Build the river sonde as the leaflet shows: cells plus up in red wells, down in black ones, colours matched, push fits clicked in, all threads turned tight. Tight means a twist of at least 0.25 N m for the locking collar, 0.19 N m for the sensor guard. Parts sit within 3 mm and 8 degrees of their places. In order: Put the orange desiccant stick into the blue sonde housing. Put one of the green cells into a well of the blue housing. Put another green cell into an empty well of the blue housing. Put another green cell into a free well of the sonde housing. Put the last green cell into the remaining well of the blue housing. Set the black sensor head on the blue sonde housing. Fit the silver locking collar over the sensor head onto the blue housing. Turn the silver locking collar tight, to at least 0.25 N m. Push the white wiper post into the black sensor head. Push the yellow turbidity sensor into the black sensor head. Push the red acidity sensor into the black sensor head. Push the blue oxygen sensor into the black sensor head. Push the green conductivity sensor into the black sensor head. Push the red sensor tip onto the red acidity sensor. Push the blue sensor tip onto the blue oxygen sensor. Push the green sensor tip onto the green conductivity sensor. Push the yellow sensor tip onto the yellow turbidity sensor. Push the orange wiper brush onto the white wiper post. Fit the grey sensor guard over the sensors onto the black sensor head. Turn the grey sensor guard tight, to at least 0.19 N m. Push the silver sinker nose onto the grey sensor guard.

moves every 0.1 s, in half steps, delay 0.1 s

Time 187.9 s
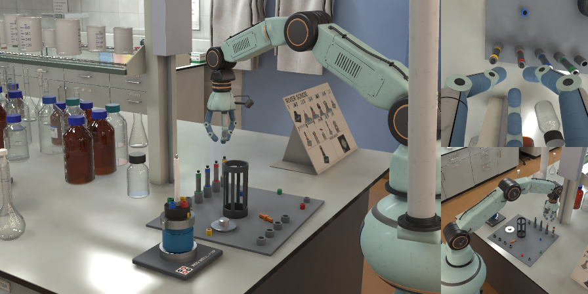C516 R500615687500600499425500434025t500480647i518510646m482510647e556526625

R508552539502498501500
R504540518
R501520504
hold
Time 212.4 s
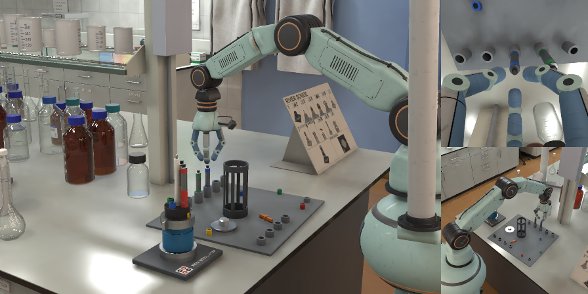C516 R488625670500600500411500454026t500479646i518510646m483511646e548528619

R498522499
R500532500
R500534500
R500528500
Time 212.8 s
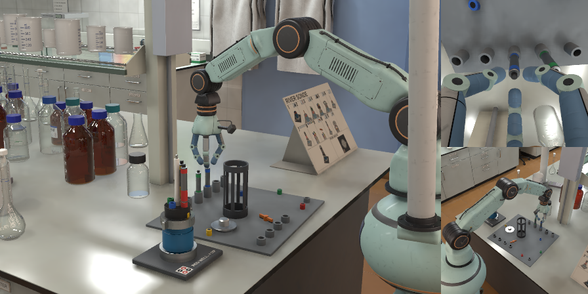C516 R487629670500600500411500453026t500479646i518510646m483511646e548530619

R500518500
R500508500
hold
hold
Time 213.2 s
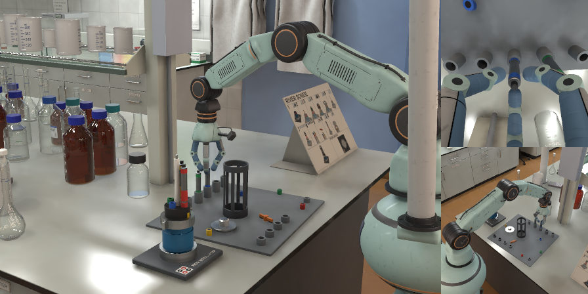C516 R487634670500600500411500453026t500479646i518510646m483511646e547533620

Rt500504500i496498500m504497500
hold
Rt500504500
Rt500504500i496498500m504497500
Rt500504500i496498500m504498500
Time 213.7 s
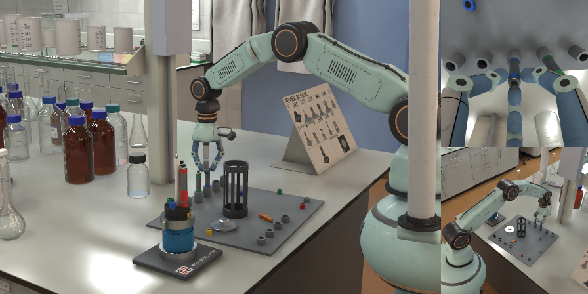C516 R487634670500600500411500454018t500483646i515508646m486508646e547533620

Rt500504500i496498500m504498500
Rt500500499i499500500m501499500
Rt500507496i490494494m511494494
Rt500515491i480488486m520488486
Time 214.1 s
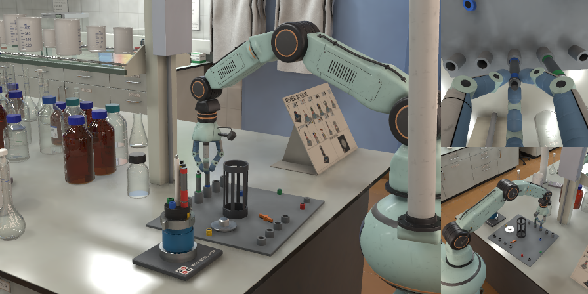C516 R487634670500600500411500454013t500485647i513508647m488507647e547533620

Rt500520489i474485481m525485481
R500492500i475486482m524486482
R500476500
R500458500
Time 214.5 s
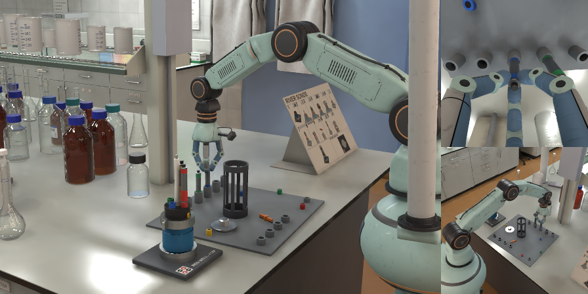C516 R487633670500600500411500454009t500487645i511506646m490506646e547532620

R500448500
R499440498
R497428495
R497420481501504498500
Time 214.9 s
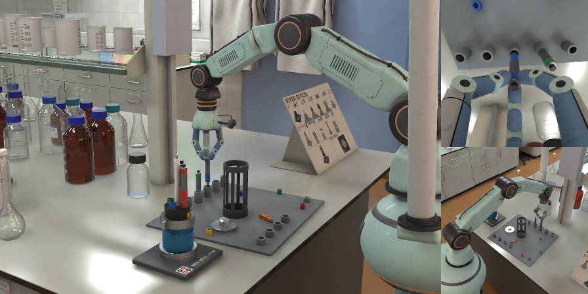C516 R487622670500600500411500454009t500487645i511506646m490506646e549527618

R495416464501508498500
R491416446500512500500
R489420433500514500500
R486426426498516499500
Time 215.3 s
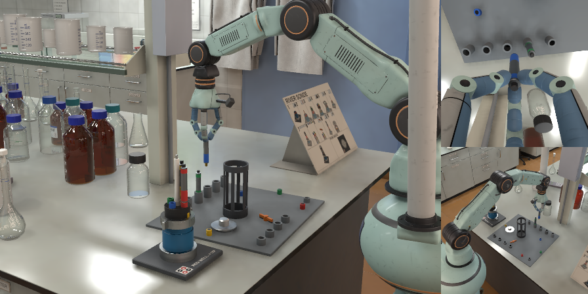C516 R486605662500600501409500458009t500487645i511506646m490506646e552516612

R485432424498516499500
R486434420500518500500
R487436416501518498500
R485438413499518498500
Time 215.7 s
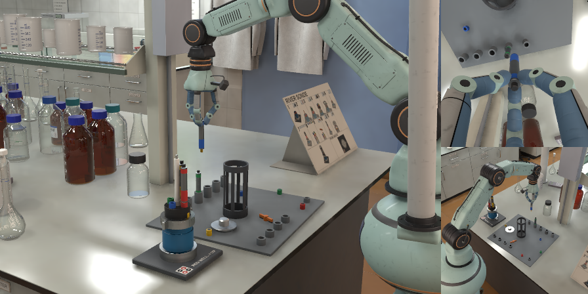C516 R483589646500600501405500470009t500487645i511506646m490506646e555506601

R484440411498520499500
R482442411498520499500
R483440407498520499500
R484444409500520500500
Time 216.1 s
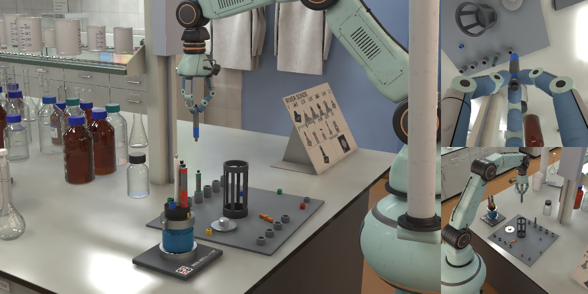C516 R480576626500600501401500484009t500487645i511506646m490506646e558499591

R483444407500520500500
R483446407498520499500
R483448407498520499500
R484454405498520499500i476487483m523485482
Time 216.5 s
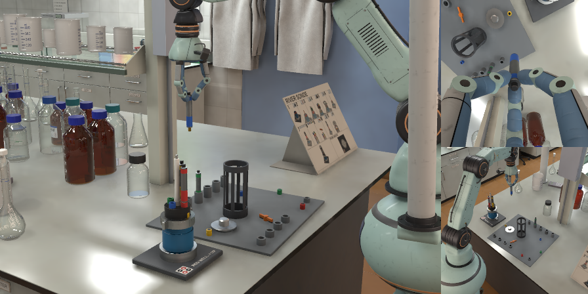C516 R477564606500600501400500500009t500487645i511506646m490506646e560495582

R484458405500520500500
R483462407500520500500
R482468402498520499500
R484484405498520499500
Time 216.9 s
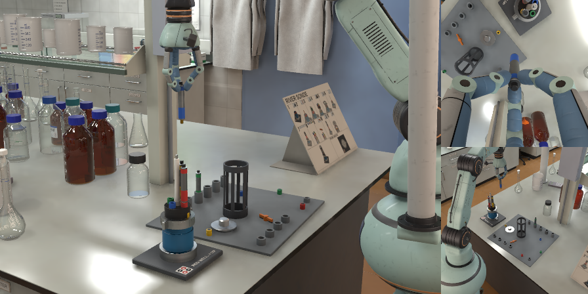C516 R474554585500600501401500515009t500487645i511506646m490506646e559494574

R484500405500522500500
R486526420500518500500
R489554439498512499500
R495574465498508499500
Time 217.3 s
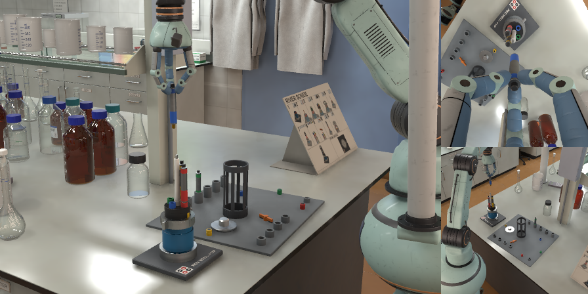C516 R471555565501600501405501530009t500487645i511506646m490506646e556495567

R497586487
R501588496
R502588501
R500586500
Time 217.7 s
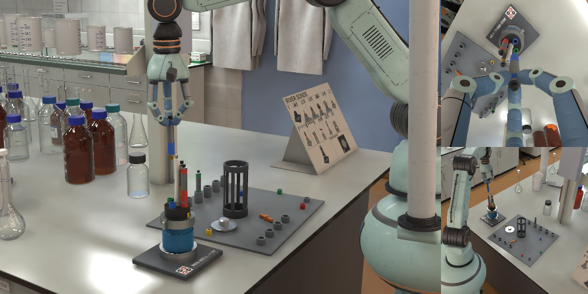C516 R470572560501600500406501533009t500487645i511506646m490506646e554497565

R500586500
R500572500
R502552501
R502530501
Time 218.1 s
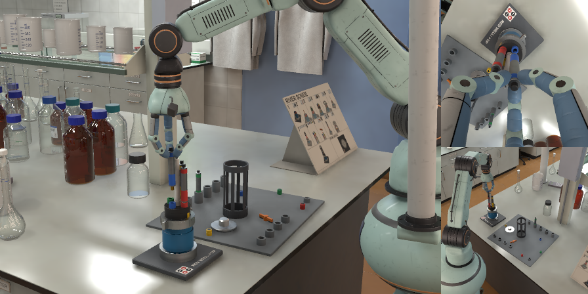C516 R470590560501600500406501533009t500487645i511506646m490506646e551500565

hold
hold
hold
R499504502
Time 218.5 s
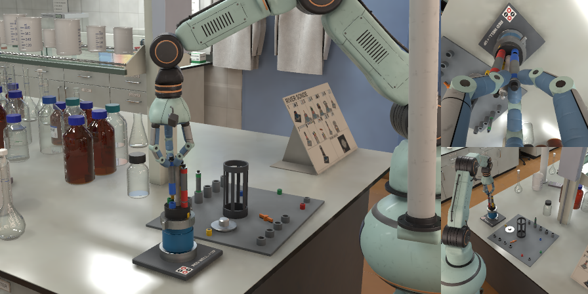C516 R470594560501600500406501533009t500487645i511506646m490506646e550501565

R498508501502500501500
R498512499
R501514498i475488483m522484482
R500516500
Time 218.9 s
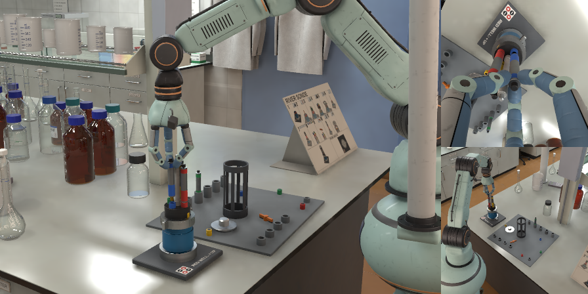C516 R469596560501600501406500533009t500487645i511506646m490506646e549501565

R500518500
R500518500
R500516500
R500518500
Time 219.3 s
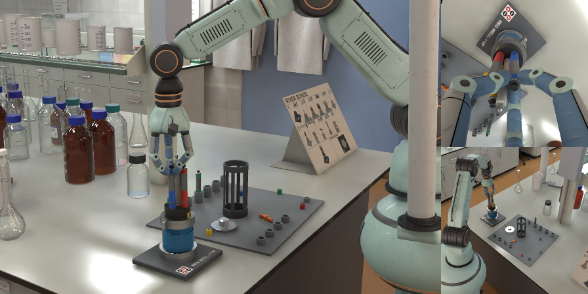C516 R470599560501600501406500533009t500487645i511506645m490505646e548502565

R500522500
R500522500i476487483m524487483
hold
R498512499
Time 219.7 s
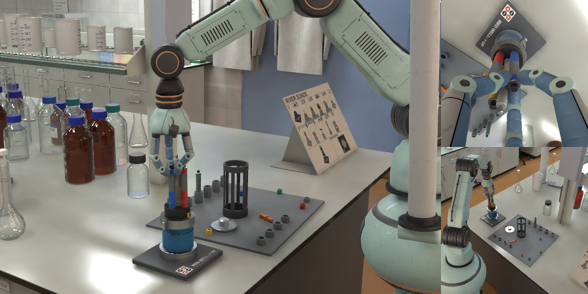C516 R470600561500600501406500533009t500487645i511506645m490506645e548502565

R498502499
R498494499
R498488499
R498488499
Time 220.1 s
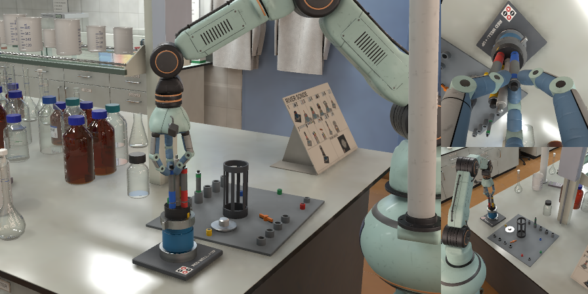C516 R470599561501600501406501533009t500487645i511506645m490506646e548502565

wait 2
R499492498t500510495i487493492m513493492
R499496498t500501500i499500500m501500500
Rt500498500i502501500m498501500
Rt500496500i503502500m497502500
R499496496t500494499i505503499m494504499
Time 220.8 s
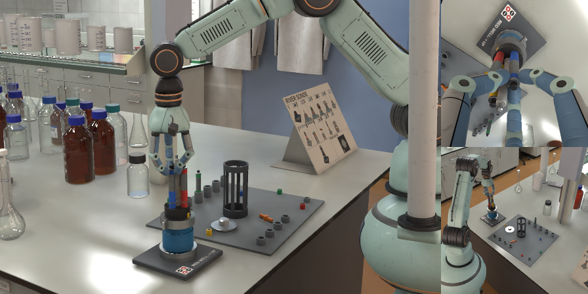C516 R470599560501600501406500533014t500484646i512507646m487507647e548502565

R501496496t500494500i505503500m494504499
R501484498t500497501i504503501m495503500
R500468500t500499501m498502501
R499450502
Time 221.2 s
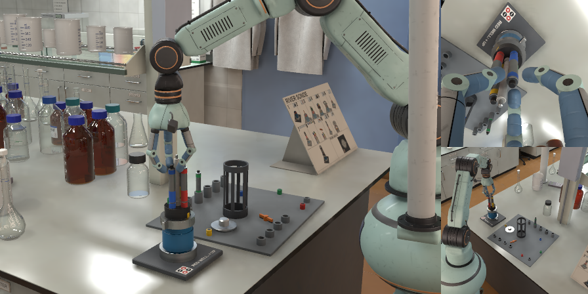C516 R469596560501600501406500533026t500478646i517510646m481510646e549502565

R502440507
R505440530500504500500i501500500
R508452556500510500500t500501500i499499500m501499500
R510476581500514500500i500499500
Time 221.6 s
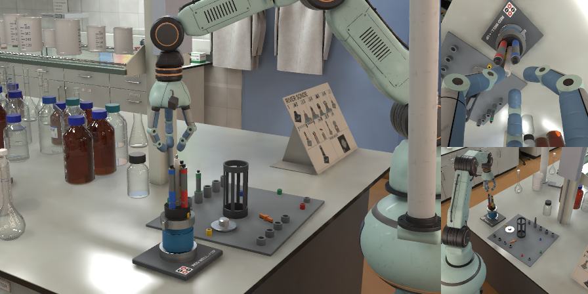C516 R470584564500600501406500535027t500478647i518511647m481511647e552498566

R510500596500516500500
R511516600500516500500
R513524601500516500500
R513530599501516498500
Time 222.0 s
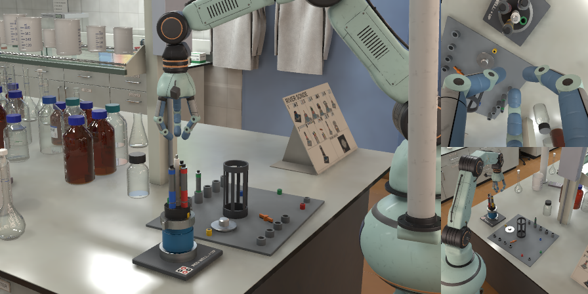C516 R472584585500600500411500546025t500479647i518510647m482510647e555497574

R513534599502516501500i500501500
R512538598502516501500
R513540599502516501500
R513542599500516500500
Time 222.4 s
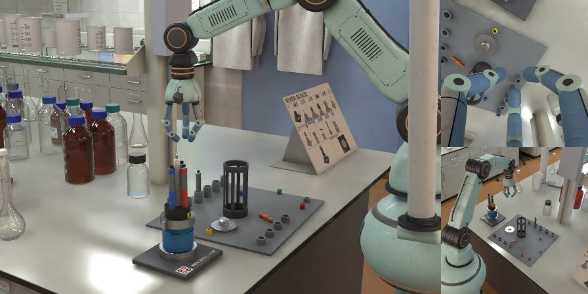C516 R475592606501600500417500556025t500479647i518510647m482510647e553500583

R513542599500516500500
R512544598502516501500
R512544596502516501500
R513546594502516501500
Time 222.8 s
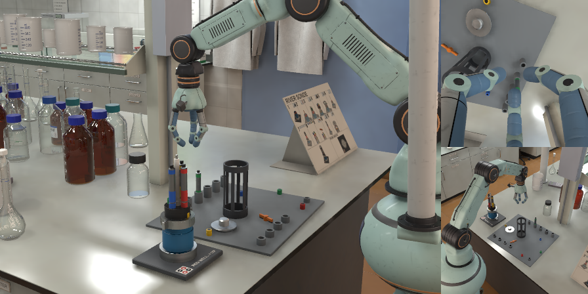C516 R477601627501600500425501566025t500479647i518511647m482510647e551506593

R513548592502516501500
R510552587502514501500
R510556581500514500500
R509560568500512500500
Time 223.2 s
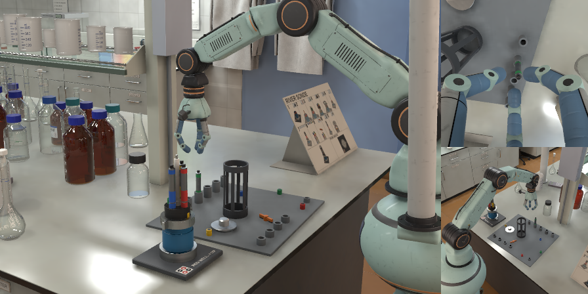C516 R480612647501600500433501574025t500479647i518511647m482510647e548515604

R509562554501508502500
R504550532501504502500
R502536515502502501500
R501518504
